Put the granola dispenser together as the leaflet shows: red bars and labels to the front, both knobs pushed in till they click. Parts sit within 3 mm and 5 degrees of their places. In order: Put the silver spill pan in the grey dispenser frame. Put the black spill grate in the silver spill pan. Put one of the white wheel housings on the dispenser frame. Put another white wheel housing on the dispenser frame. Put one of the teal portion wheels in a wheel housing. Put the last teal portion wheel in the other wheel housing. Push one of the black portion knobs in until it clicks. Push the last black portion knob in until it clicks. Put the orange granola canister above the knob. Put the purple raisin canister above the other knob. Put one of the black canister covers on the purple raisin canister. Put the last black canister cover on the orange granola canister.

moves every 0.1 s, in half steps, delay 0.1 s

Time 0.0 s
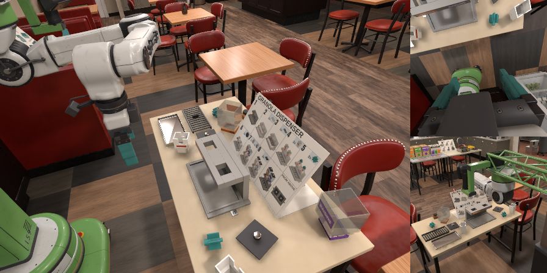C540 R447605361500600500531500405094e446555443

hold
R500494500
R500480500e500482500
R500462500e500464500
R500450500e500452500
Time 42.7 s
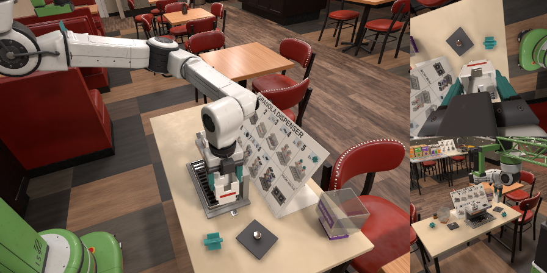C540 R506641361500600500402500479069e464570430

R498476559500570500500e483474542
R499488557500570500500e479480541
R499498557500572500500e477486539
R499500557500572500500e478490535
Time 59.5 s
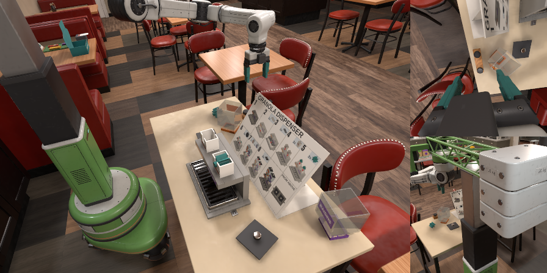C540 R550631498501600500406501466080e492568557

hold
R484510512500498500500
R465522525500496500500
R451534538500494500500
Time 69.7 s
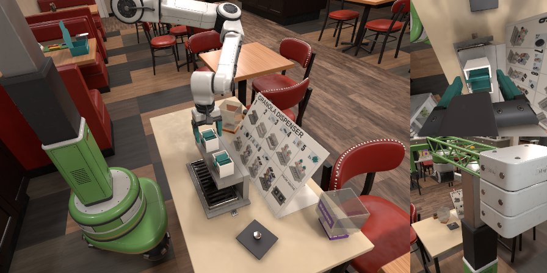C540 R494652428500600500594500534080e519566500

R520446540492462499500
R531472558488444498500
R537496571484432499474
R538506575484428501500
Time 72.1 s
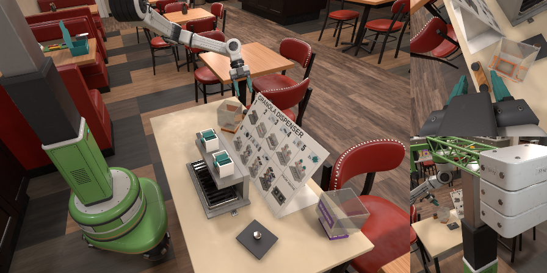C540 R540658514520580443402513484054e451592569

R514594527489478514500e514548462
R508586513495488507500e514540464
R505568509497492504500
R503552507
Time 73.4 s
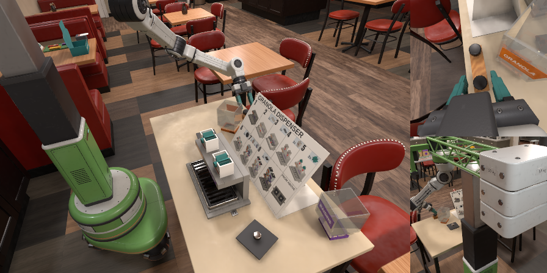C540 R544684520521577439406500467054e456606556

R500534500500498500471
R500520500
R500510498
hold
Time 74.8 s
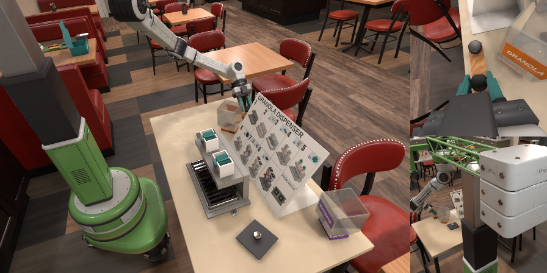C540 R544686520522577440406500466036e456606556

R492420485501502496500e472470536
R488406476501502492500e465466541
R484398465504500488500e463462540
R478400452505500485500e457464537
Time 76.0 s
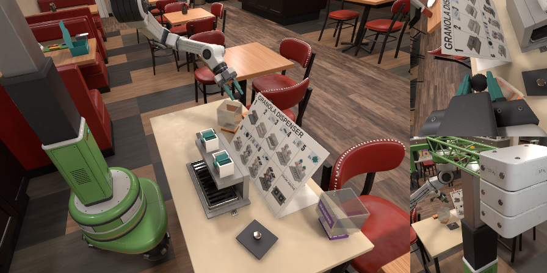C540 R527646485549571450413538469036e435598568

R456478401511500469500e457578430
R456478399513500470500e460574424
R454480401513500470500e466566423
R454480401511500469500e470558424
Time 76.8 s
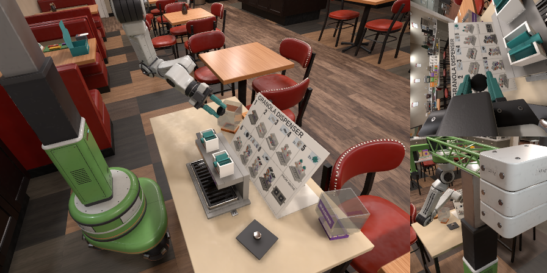C540 R508637444576550459438576478036e423623541

R466492425510500477500e600512474
R466494423508500477500e598514458
R465496417508500475500e580520432
R461502408511498471500e558528410
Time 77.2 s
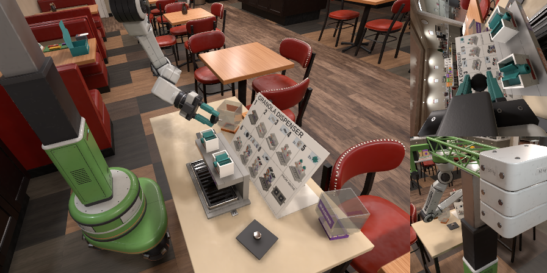C540 R501636428584540462452586483036e441626534

R456508399512498467500e536532396
R456516399512500467500e520528392
R458526400512500467500e508524394
R458532402511500469500e491520395
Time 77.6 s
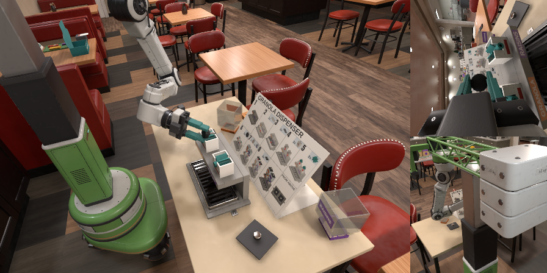C540 R493637409591523465472595490036e449632514

R459544408511502471500e475516405
R467560419508502475500e463512417
R482566438508502479500e456508436
R503558460507502485500e455506456
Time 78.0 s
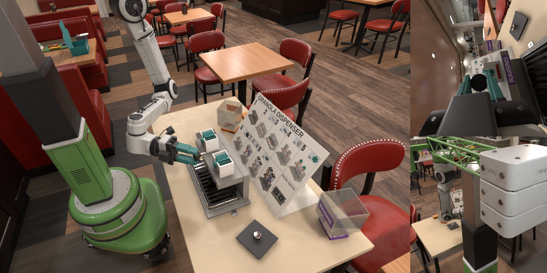C540 R484646390594506466492600497036e444635494

R523538484505500493500e475502480
R536518502503500496500
R533506508
R521502508
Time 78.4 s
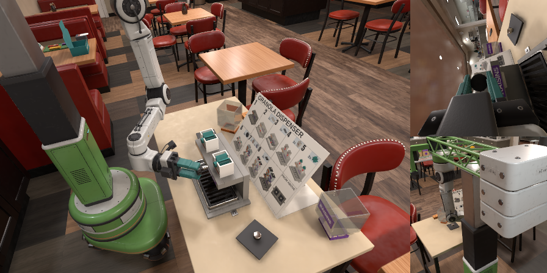C540 R487655385594500466500600500036e439636488

hold
hold
hold
R502498500
R506498501500498502500
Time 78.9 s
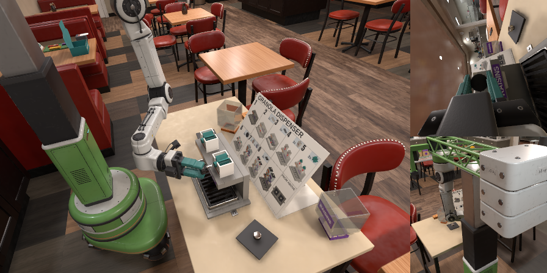C540 R489655386594500466500600500036e440636489

R510498502
R512500502
R512500504
R512500504
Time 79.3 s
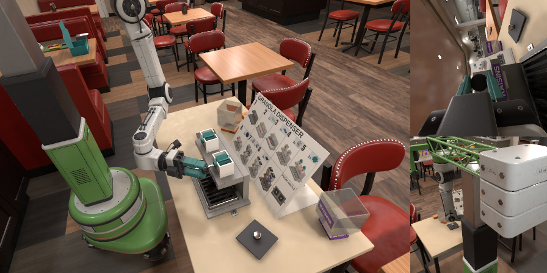C540 R491655386594501467499600500036e440636489

R512498504
R512498504
R512498504
R510500504
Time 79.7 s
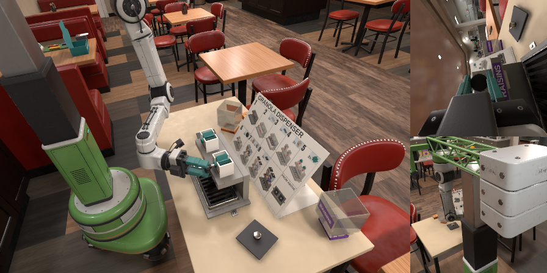C540 R494655387594501467499600500036e442636490

R512500504
R512500504
R511498506
R511498506
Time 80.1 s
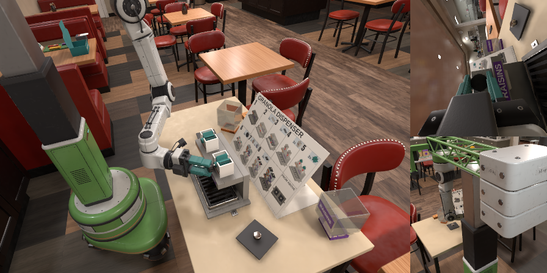C540 R496655387594501467499600500036e443635491

R512500504
R512500504
R512500504
hold
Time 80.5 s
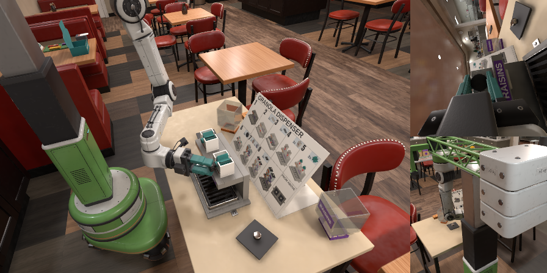C540 R497655388594501466499600500036e445635492

R508502503
R504502501
R500502500
R496502497
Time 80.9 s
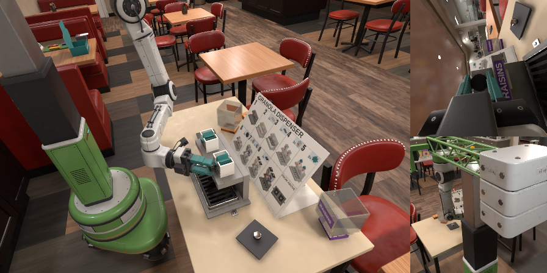C540 R497655388594501466499600500036e445635492

R496500499
R496500499
hold
hold
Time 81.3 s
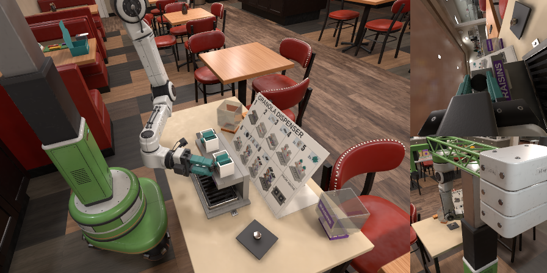C540 R497655388594501467499600500036e444635491

hold
hold
R498500498
hold
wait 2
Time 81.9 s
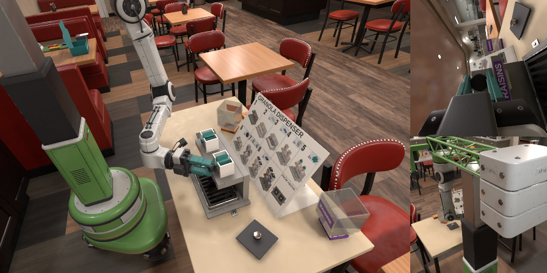C540 R496655388594500467499600500036e444635491

R500500500488500496500
R500498500481500493500
R498498500485500495500
R500500500
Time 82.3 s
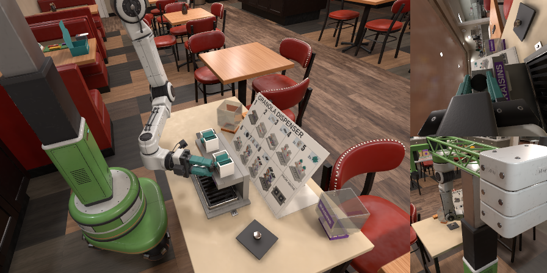C540 R496655388594496467502600493036e443636490

hold
hold
R500500500500500500510
R500500500500500500509
hold
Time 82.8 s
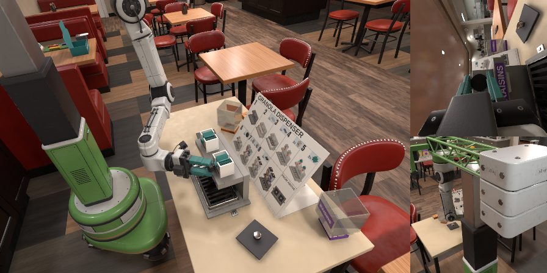C540 R496655388594494467503599490036e442636490

hold
R496500499
R477498492
R456492485
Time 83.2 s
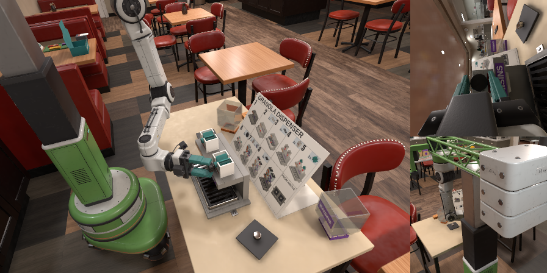C540 R496655388594494467503599490045e442636490

R450468486500500502500
R461442493499498504500
R486416510499498508500e518498515
R512410526496496512509
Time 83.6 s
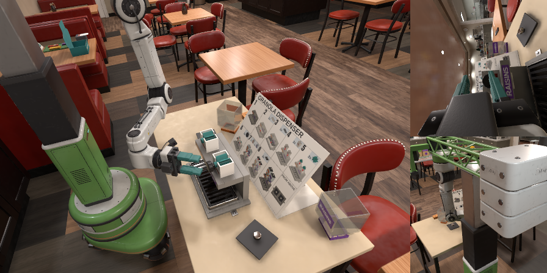C540 R487647385595496468501600490045e440636489

R535434555494492521500
R548464575493488529500
R555486586492488533500
R554496588494488534500
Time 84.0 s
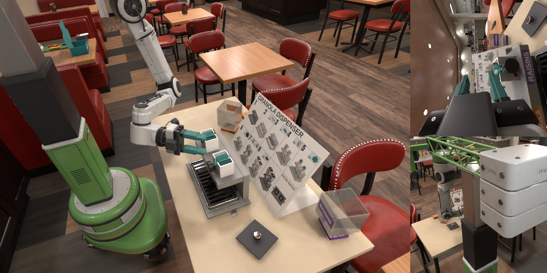C540 R494635398596511473485598486047e450634496

R556498590494486536500
R556498590496486536500e522482562
R556500590496486536500
R554500590496488536500
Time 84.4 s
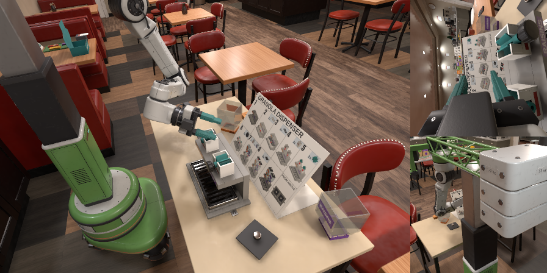C540 R506634416592534481462591480054e459630509

R552498588498488538500
R550498587498488538500
R550498587500490536500
R550498589500490536500e488494533
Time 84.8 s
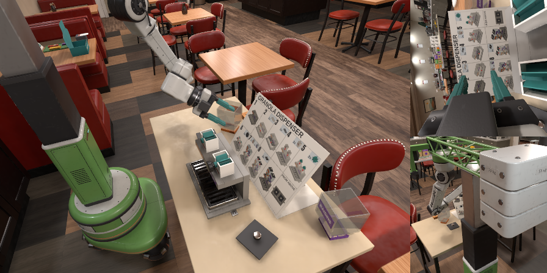C540 R516634434581557487442577475054e460626521

R548496589500490538500
R548496587500492538500
R548496587502492537500
R548498587502492537500
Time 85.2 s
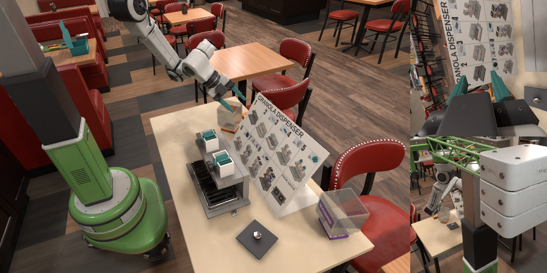C540 R527633453564577492425559471054e459625526

R546498587502494537500
R546496587502494537500
R546496587502496537500e557456534
R545506583502496537500e562436555
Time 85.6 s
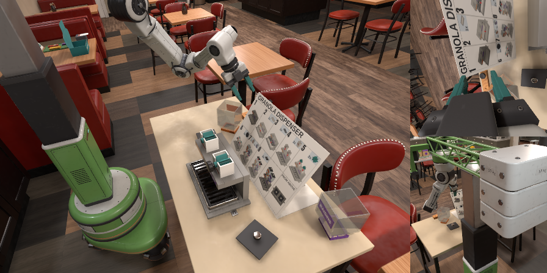C540 R537633471541591496413538468054e465621529

R540534576503496533500e545436560
R534566564504498527500e520460540
R526588553502500523500
R523596546501498518500
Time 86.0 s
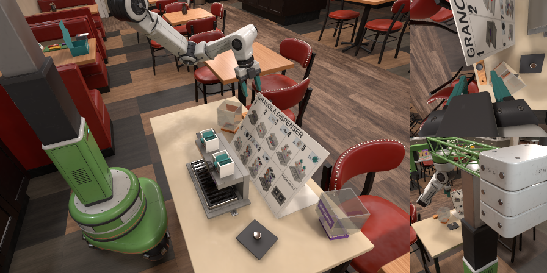C540 R545642486520598498407518467054e474610539

R518602539501498516500
R517604533502500514500
R515602529502500512500
R513596529502500511500
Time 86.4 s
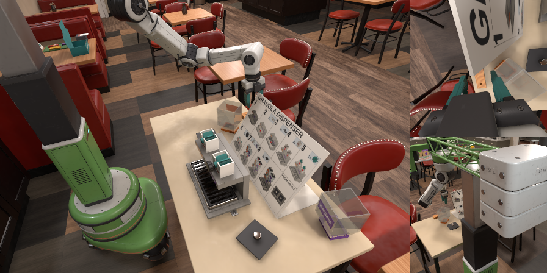C540 R549664493507600499406507467054e473612537

R512582524501500508500
R509566518501500506500
R506552511501500504500
R503540507
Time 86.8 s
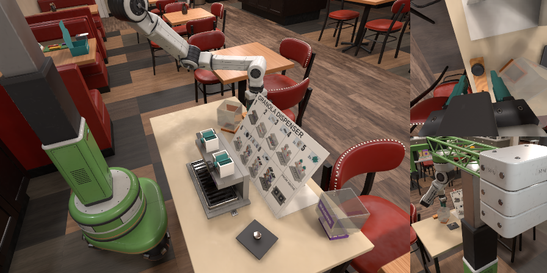C540 R551680498501600500406501467054e475613534

R502522502500500502500
hold
R500498500
hold
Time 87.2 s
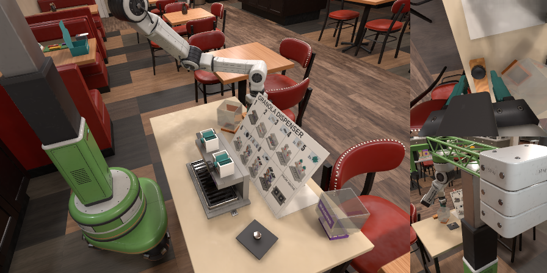C540 R551684499499600500406499467054e476613532

hold
R500514500500500498500
R500534500
R500544500
R500538500500500500471
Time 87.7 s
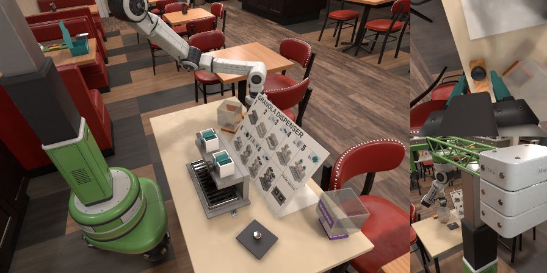C540 R551687499500600500406500467054e476614531

R500526500
R500512500
R500504500
hold
